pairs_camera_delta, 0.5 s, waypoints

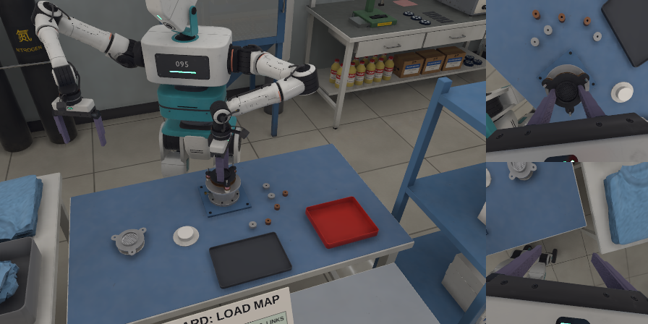R -575 -78 1423, 0 77 63, -99 -8 10, 128. L -74 38 1433, 0 77 63, -21 62 -76, 56. Base. Camera 1068, 0 -77 -63

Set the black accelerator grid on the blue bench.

R: position x=+0 y=+0 z=+0 | L: position x=-2 y=-26 z=-22 grip=-10 | base forward=+0 left=+0 turn_left=+0.0
